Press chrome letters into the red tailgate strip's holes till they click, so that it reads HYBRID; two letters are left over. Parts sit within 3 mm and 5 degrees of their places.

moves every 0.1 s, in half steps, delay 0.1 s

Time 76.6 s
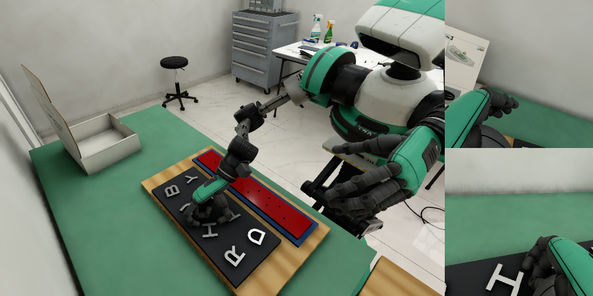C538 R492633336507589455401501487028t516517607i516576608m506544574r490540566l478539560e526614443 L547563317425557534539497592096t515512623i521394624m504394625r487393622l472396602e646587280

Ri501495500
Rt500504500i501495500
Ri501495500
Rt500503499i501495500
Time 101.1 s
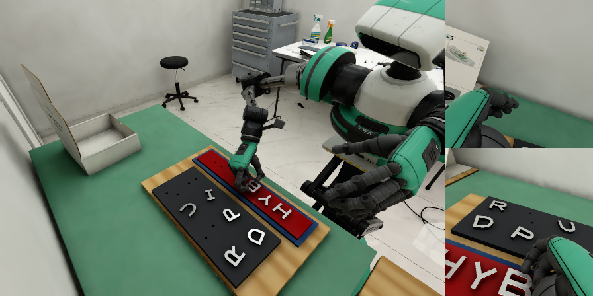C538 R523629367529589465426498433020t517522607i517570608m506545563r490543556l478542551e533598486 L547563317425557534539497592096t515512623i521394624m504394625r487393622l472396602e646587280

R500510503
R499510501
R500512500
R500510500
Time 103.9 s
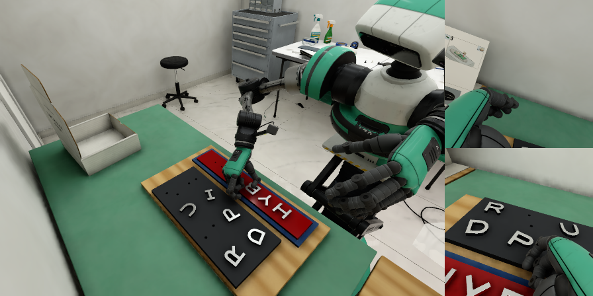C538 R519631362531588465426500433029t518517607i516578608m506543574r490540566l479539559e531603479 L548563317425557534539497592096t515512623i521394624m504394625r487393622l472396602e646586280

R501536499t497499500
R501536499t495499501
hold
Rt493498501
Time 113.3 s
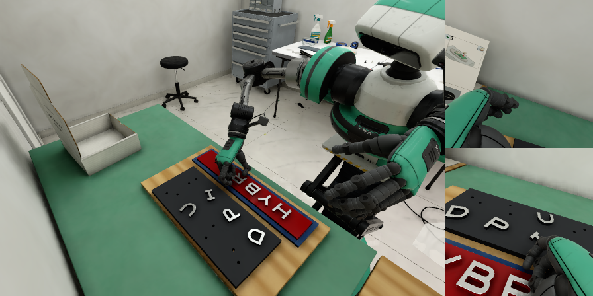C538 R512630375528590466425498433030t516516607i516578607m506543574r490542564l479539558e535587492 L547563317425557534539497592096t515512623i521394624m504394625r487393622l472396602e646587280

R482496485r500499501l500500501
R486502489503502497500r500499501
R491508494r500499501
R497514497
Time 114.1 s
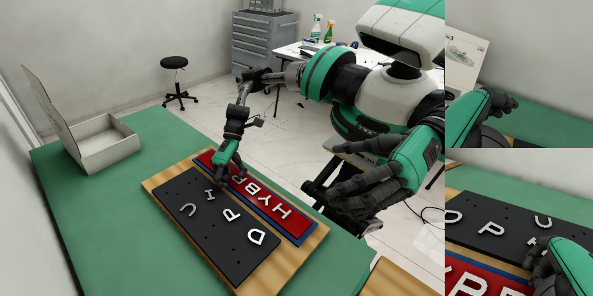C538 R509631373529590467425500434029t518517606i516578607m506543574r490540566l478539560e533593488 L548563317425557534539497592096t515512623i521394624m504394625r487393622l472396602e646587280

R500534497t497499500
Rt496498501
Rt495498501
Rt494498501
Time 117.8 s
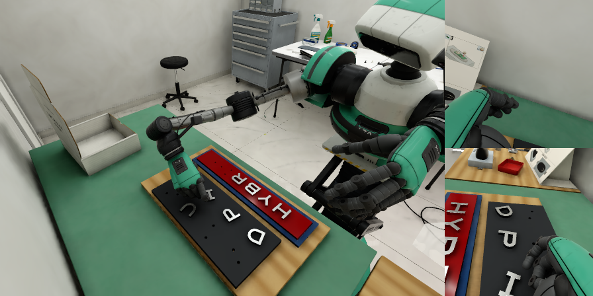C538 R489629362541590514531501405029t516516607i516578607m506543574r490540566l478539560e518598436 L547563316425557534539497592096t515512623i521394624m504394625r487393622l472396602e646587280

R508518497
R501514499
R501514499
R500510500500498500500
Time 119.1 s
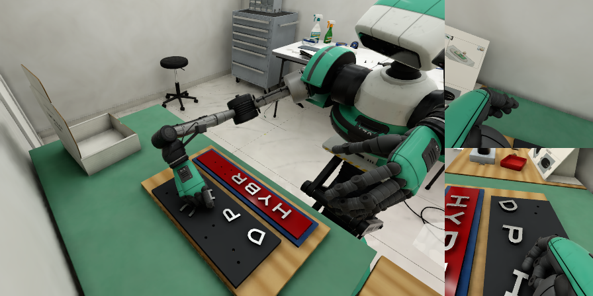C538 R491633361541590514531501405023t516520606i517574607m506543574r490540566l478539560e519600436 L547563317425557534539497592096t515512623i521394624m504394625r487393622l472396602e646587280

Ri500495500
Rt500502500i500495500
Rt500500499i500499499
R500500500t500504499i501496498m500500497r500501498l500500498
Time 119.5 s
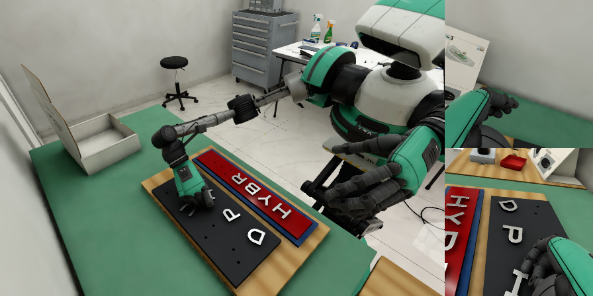C538 R491633361541590514531501405021t517521606i517570608m506543574r490540566l478539560e519600436 L547563317425557534539497592096t515512623i521394624m504394625r487393622l472396602e646587280

Rt500508498i501493497r500500497l501500497
Rm500500497r500500497
Rt501510497i502490497m500500497r500500497l501501497
R500492500m500500497r500500497
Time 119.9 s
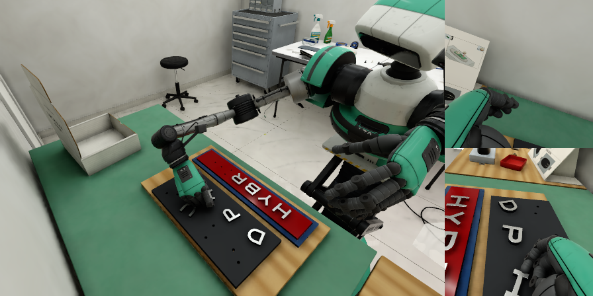C538 R491633361541590514531501405020t517522606i517570607m506543570r490540562l479540556e519600436 L547563317425557534539497592096t515512623i521394624m504394625r487393622l472396602e646587280

R500484500m500500497r500500497l500500498
R500474500m500500497r500500497l500500498
R501472501500502500500
R504474507500508500500m500500497r500501498l500501498
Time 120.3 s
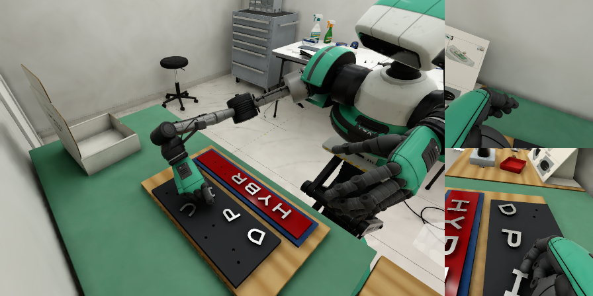C538 R491629361541590514531501405020t517522607i518570608m506543566r491540559l479540553e518599436 L547563316425557534539497592096t515512623i521394624m504394625r487393622l472396602e646587280

R507482513500516500500e499502541
R510488521500526500500
R514488528500532500500t500509497m500501498r499501499l500501499
R516490532500536500500
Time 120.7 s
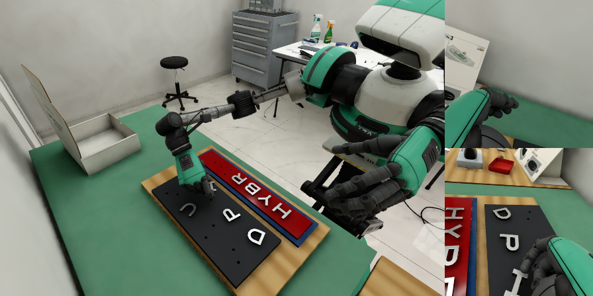C538 R493626365542591507514501401020t517522607i518570608m506544564r490541557l479541552e519601448 L547563316425557534539497592096t515512623i521394624m504394625r487393622l472396602e646587280

R516492532501538499500
R517494531501538499500m500501500r500501499l500500499
R517496531501536499500
R517496531500536500500
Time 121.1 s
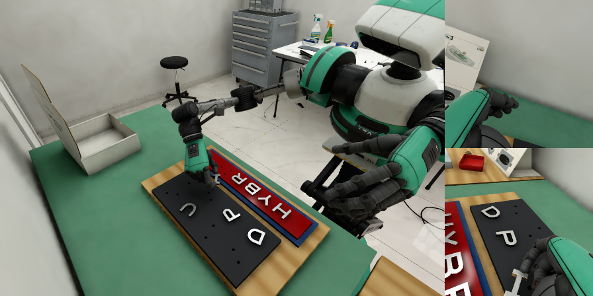C538 R496625371542590496487502401021t517522607i518570608m506545563r490542556l478542551e523602464 L547563317425557534539497592096t515512623i521394624m504394625r487393622l472396602e646587280

R517496531500538500500
R517498531500538500500
R517500531501538499500
R517502531500536497500
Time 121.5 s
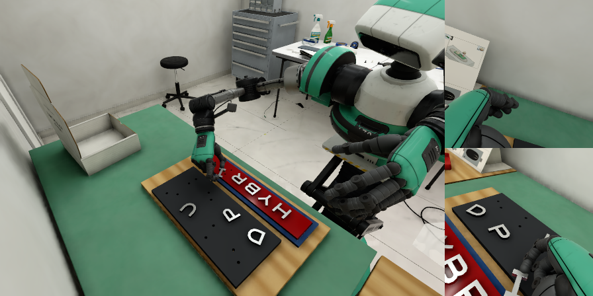C538 R500624377540591485460502408021t517522607i518570608m506545563r490542556l478542551e529597480 L547563317425557534539497592096t515512623i521394624m504394625r487393622l472396602e646587280

R517502531500536500500
R517504531500538500500
R519508530501536499500
R517510525501532499500
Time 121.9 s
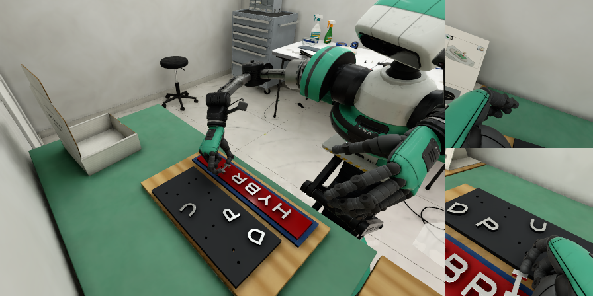C538 R503625383534591475437502422021t517522607i518570608m506545563r490542556l478542551e535583493 L547563317425557534539497592096t515512623i521394624m504394625r487393622l472396602e646587280

R514512520500526500500
R509514514500518500500
R506516508501510499500
hold
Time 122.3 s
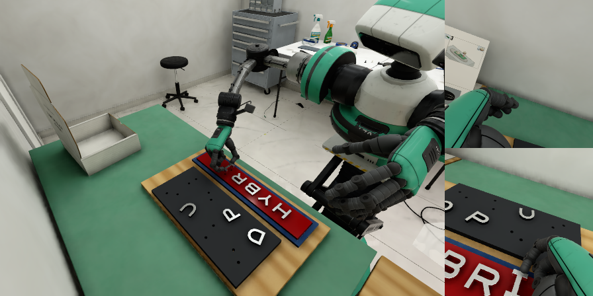C538 R505628386531591471427503432021t517522607i518570608m506545563r490542556l478542551e537572497 L547563316425557534539497592096t515512623i521394624m504394625r487393622l472396602e646587280

R501504501
hold
hold
R499502504499502504500
R497506506497504506500
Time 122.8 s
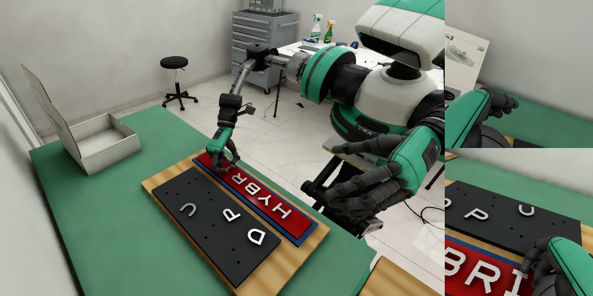C538 R505629387530591470426502433021t517522607i518570608m506545563r490542556l478542551e538571497 L547563317425557534539497592096t515512623i521394624m504394625r487393622l472396602e646587280

R501508504499504504500
R501510501
R500512500
R500512500
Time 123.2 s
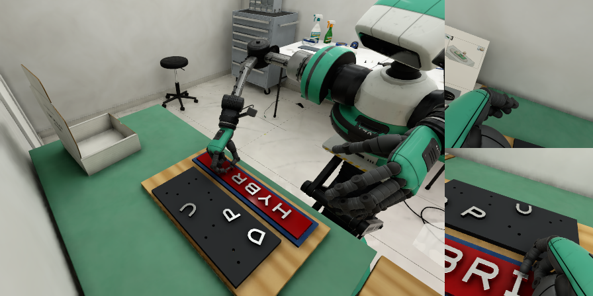C538 R505631387527591469425500434021t517522607i518570607m506545563r490542556l478542551e538570497 L547563317425557534539497592096t515512623i521394624m504394625r487393622l472396602e646587280

hold
hold
hold
R501504501
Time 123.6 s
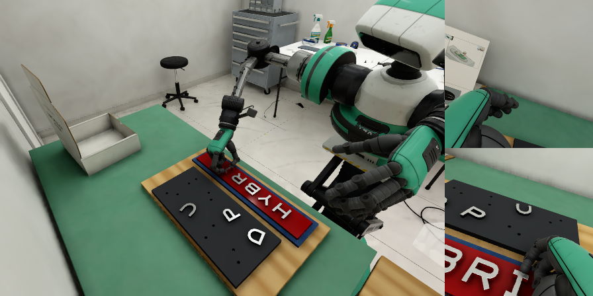C538 R505631387527591469425500434021t517522607i518570606m506545563r490542556l478542551e538570497 L547563317425557534539497592096t515512623i521394624m504394625r487393622l472396602e646587280

R501496501
R500492500
R500488500
R500490500
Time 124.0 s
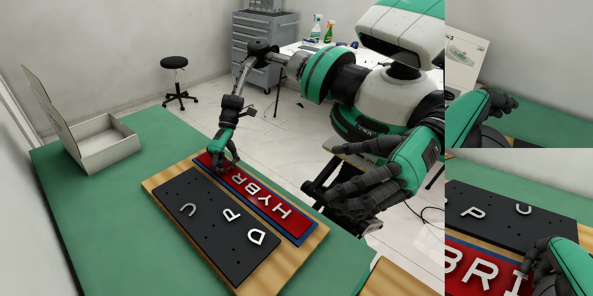C538 R505630387527591469425500434021t517522607i518570608m506545563r490542556l478542551e538569497 L547563316425558534539497592096t515512623i521394624m504394625r487393622l472396602e646587280

hold
R500498500
hold
R500500500499498501500
R501500499494494503500
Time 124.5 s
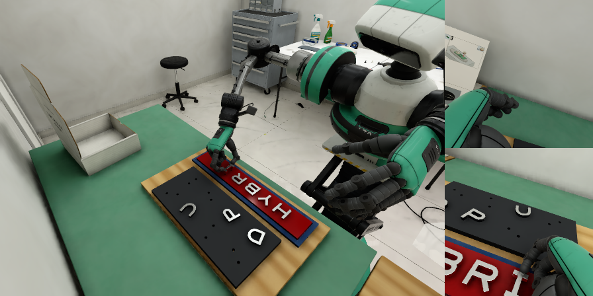C538 R505629387527591469425500434021t517522607i518570608m506545563r490542556l478542551e538568497 L547563317425557534539497592096t515512623i521394624m504394625r487393622l472396602e646587280

R501504499490492504500
R501508499492494503500
R500510500
R500510500
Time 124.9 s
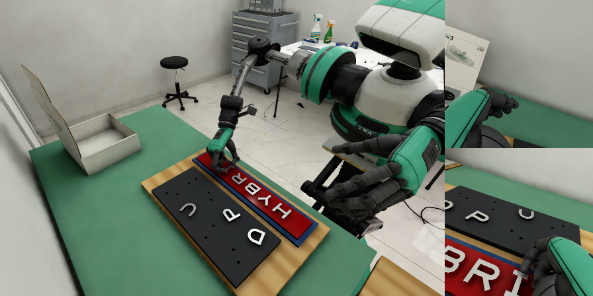C538 R505630387527590466428495431021t517522607i518570608m506545563r490542556l478542551e538567497 L547563317425557534539497592096t515512623i521394624m504394625r487393622l472396602e646587280

R500510500
hold
R500502500
hold
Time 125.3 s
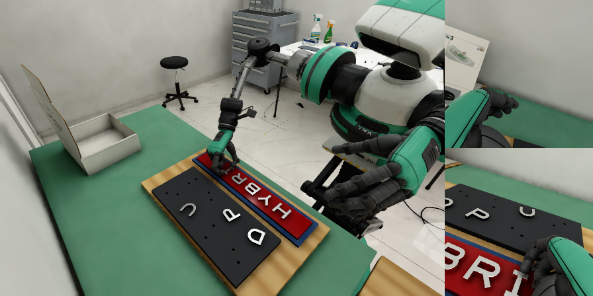C538 R505632387527590466428495431021t517522607i518570608m506545563r490542556l478542551e538568497 L547563317425557534539497592096t515512623i521394624m504394625r487393622l472396602e646587280

Rt501510496i500490497r500501500
Rt501507497i500493498
Rt500502499i500497499r499500500
Rt499499500i501500499r500499500
Rt499498500i501501499
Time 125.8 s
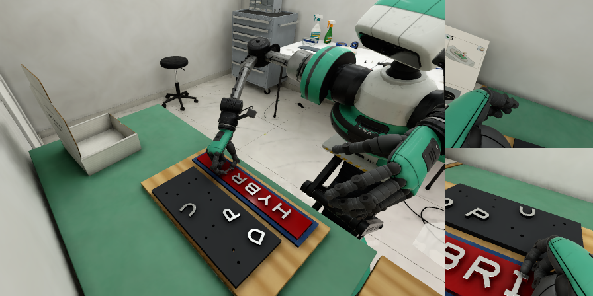C538 R505632387527590466428495431021t518522607i517571608m506545563r490543556l478542551e538568497 L547563317425557534539497592096t515512623i521394624m504394625r487393622l472396602e646587280

Rt499497500i500502500
Rt500497500i500503500
Rt499496500i499506500m500499505r500499504l500499504
Rm500500506l500499503
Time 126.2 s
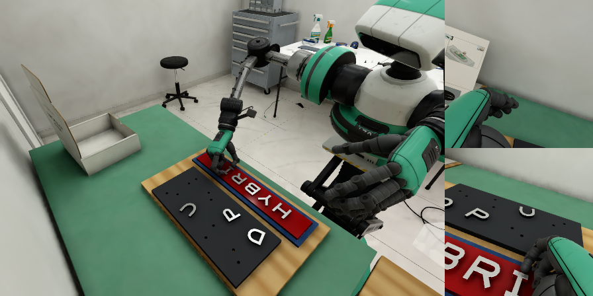C538 R505632387527590466428495431025t517519607i517573608m506545563r490542556l478542551e538568497 L547563317425557534539497592096t515512623i521394624m504394625r487393622l472396602e646587280

Rm500500506r500499507l501498505
Rm500500505l500500503
R501498501m500499505r500499504l500501503
R501488501r500500502l500500502
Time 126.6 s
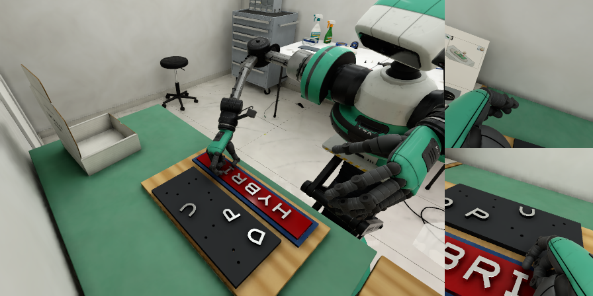C538 R505632387527590466428495431029t516516607i517577608m506544571r490540564l478540556e538568497 L547563317425557534539497592096t515512623i521394624m504394625r487393622l472396602e646587280

R500478497r500500502
R489480480501500499500
R477492469504500496500l501500501
R477502472504500496500
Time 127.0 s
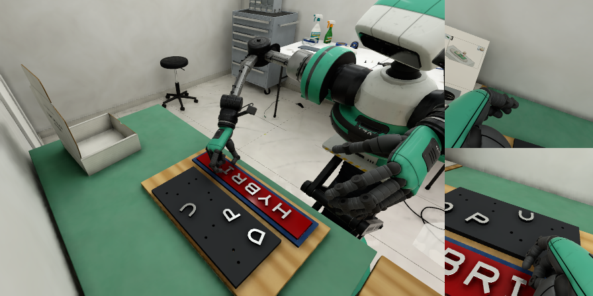C538 R504629384528590466428496431029t516516607i517577608m506544574r490540566l478540558e537577496 L548563317425557534539497592096t515512623i521394624m504394625r487393622l472396602e646587280

R486508483504500496500l500500501
R496514493l500499501
R500518497
R501520501
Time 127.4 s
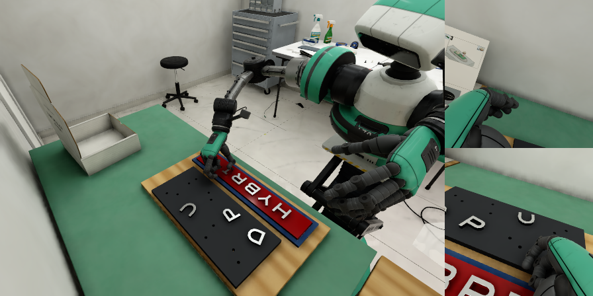C538 R501631381530590469428500431029t516516607i517577608m506544574r490540566l479539559e535585493 L547563316425558534539497592096t515512623i521394624m504394625r487393622l472396602e646587280

R501524501
R500530500
R500534500
R501534499t497498501
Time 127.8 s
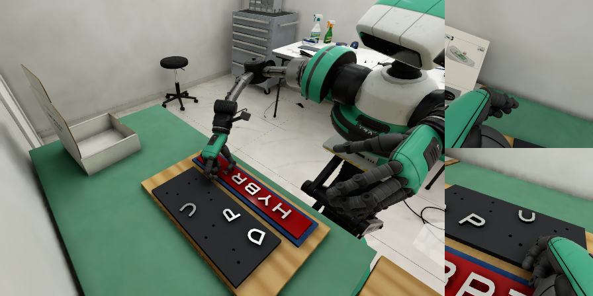C538 R501632382530590468428499431028t519517606i517577608m506544574r490540566l479539560e535586493 L548563317425557534539497592096t515512623i521394624m504394625r487393622l472396602e646587280

Rt496498501
Rt495498501
Rt494497501
R503528497t493497501
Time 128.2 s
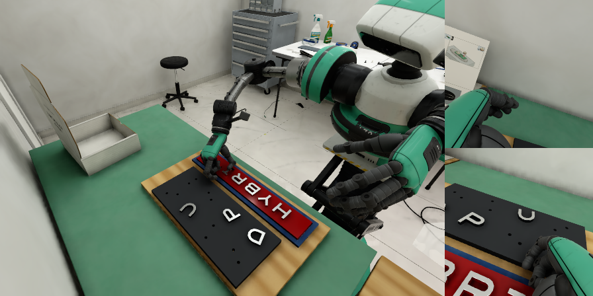C538 R501632382530590469428500430028t519517606i517577608m506544574r490540566l479539560e535586493 L548563317425557534539497592096t515512623i521394624m504394625r487393622l472396602e646587280

R503508497t492497501
R503484494
R506472486499498501500t494496501
R511464474496494501500t499499500
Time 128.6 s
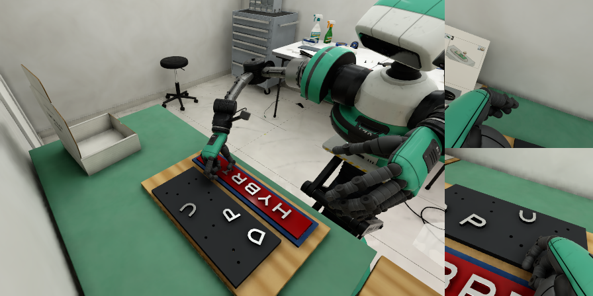C538 R501629380531590470428501430031t512515607i517577608m506544574r490540566l479539560e535586492 L547563316425558534539497592096t515512623i521394624m504394625r487393622l472396602e646587280

R520470452497490500500t503501500
R527476428500486500500t504502499
R531484412500484500500
R534490407500484500500
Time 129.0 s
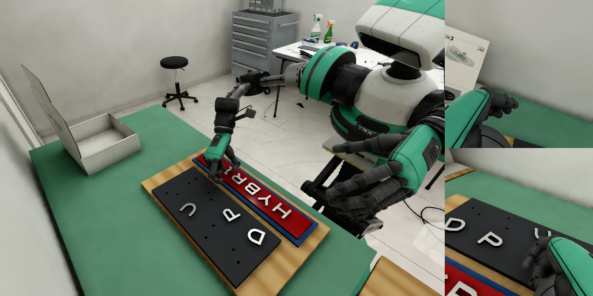C538 R507624367534590472435500424029t515516607i517577608m506544574r490540566l479539560e530599479 L547563317425558534539497592096t515512623i521394624m504394625r487393622l472396602e646587280

R534494407499484501500t501500500
R536496406499482501500
R536502406500482500500e478522408
R534506409500484500500
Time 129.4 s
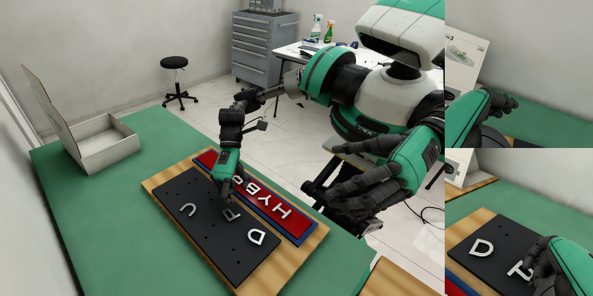C538 R515623348537590477446500416029t516516607i517577608m506544574r490540566l479539560e524607459 L547563317425558534539497592096t515512623i521394624m504394625r487393622l472396602e646587280

R528506421499486501500
R524510436499488501500
R517510457499492499500
R510510476499496499500
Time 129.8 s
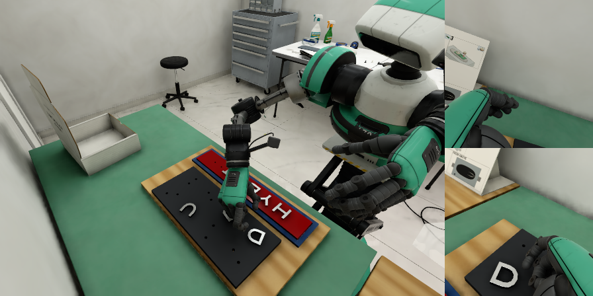C538 R520625334539590480454500411029t516516607i517577608m506544574r490540566l479539560e523610445 L547563316425557534539497592096t515512623i521394624m504394625r487393622l472396602e646587280

R504506490
hold
R500500500
hold
R500502497
R503512486
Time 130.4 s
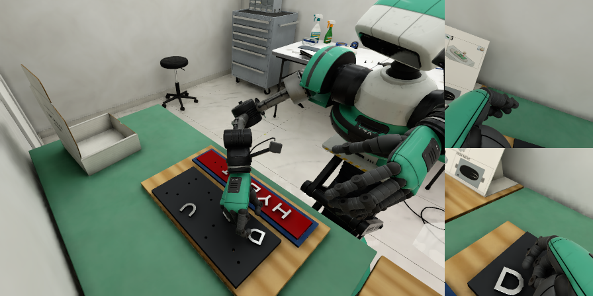C538 R520626332539590480454500411029t516516607i517577608m506544574r490540566l479539560e524610444 L547563317425557534539497592096t515512623i521394624m504394625r487393622l472396602e646587280

R506522475
R507526476
R506526483
R501522493
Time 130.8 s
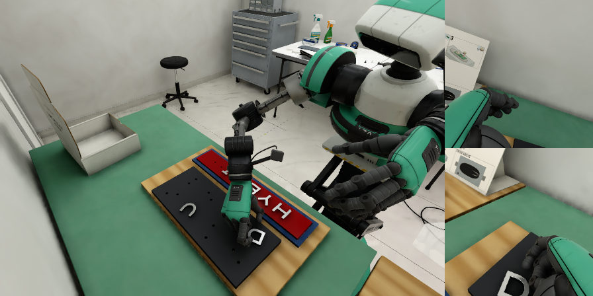C538 R522630328539590480454500411029t516516607i517577608m506544574r490540566l479539560e525612440 L547563316425557534539497592096t515512623i521394624m504394625r487393622l472396602e646587280

R501516499
R500508500
R500504500
hold
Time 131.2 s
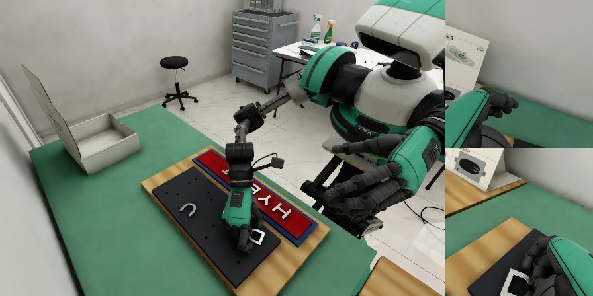C538 R522633327539590480454500411029t516516607i517577608m506544574r490540566l479539560e525613440 L547563317425557534539497592096t515512623i521394624m504394625r487393622l472396602e646587280

hold
Rt500502500i500497500
Rt500505500i500495500
Ri500495500
Rt501504500i501495500
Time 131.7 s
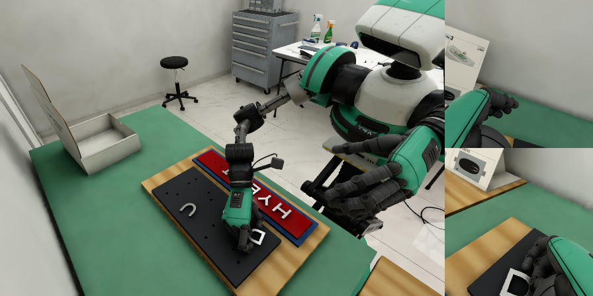C538 R522633327539590480454500411024t516520607i517574608m506544574r490540566l479539560e525613440 L547563317425557534539497592096t515512623i521394624m504394625r487393622l472396602e646587280

Ri501495500
Rt500498500i500499500
Rt500502499i500497499m500500499r500500499l500500499
Rt500506498i501494498m500500497r500500497l501500497
R500498500t500509498i501492497
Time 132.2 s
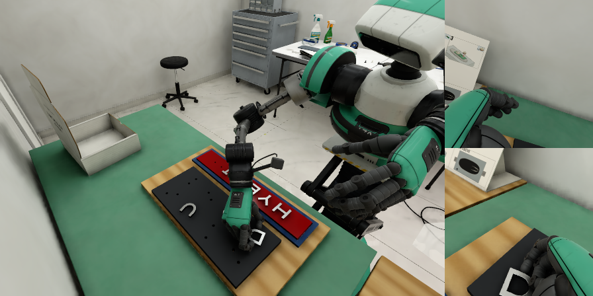C538 R522633327539590480454500411021t516521607i517570608m506544573r490540565l479539559e525613440 L547563317425557534539497592096t515512623i521394624m504394625r487393622l472396602e646587280

R500492500m500500497r500500497l501501497
R500484500t501510497i502490496m500500497r500500497
R500474500i502490497m500500497r500500497l500500498
R500470503t501510497m500500497r500500497l500500498
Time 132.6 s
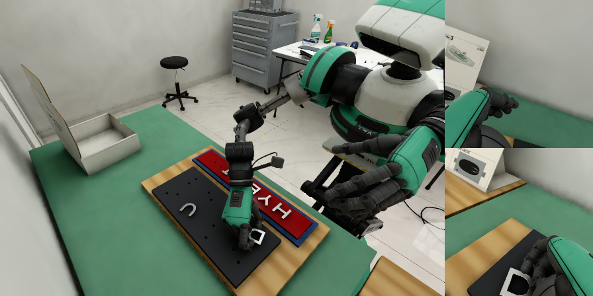C538 R522631327539590480454500411020t516522607i517570607m506544569r490540561l479540555e525612440 L547563317425557534539497592096t515512623i521394624m504394625r487393622l472396602e646587280

R494474520501502501500m500500497r500500497l500500498
R486480542501506501500
R478484571500510500500i501490496m500500497r500501498l500501498
R471488592501514499500
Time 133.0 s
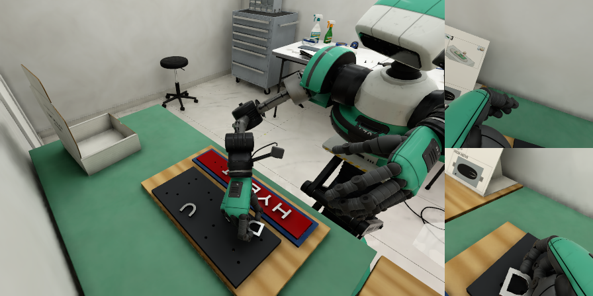C538 R519626333538590479451500413020t517522607i518570608m506544566r491540558l479540553e524610447 L547563316425557534539497592096t515512623i521394624m504394625r487393622l472396602e646587280

R465490603501516499500
R465492606501514499500m500501499r499501499l500501499
R465496606500514500500
R464498605500514500500e525448609
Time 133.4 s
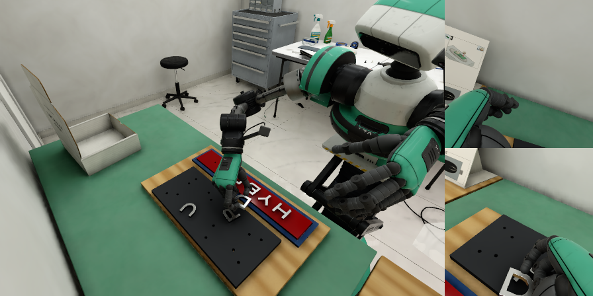C538 R512624354536590475442500418020t517522607i517570608m506545563r490541557l478541551e527605469 L547563317425557534539497592096t515512623i521394624m504394625r487393622l472396602e646587280

R464500605501516499500r500501499
R464500608501516499500
R465504606501514499500
R467506602501514499500
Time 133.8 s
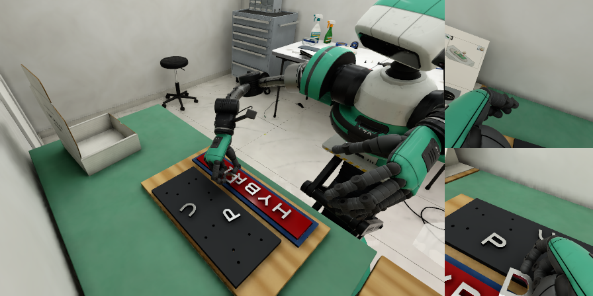C538 R504625376533590471433500426021t517522607i517570608m506545563r490542556l478542551e534588491 L547563317425557534539497592096t515512623i521394624m504394625r487393622l472396602e646587280

R469510588503512500500
R475512571501510501500
R482516547500508500500
R489516528
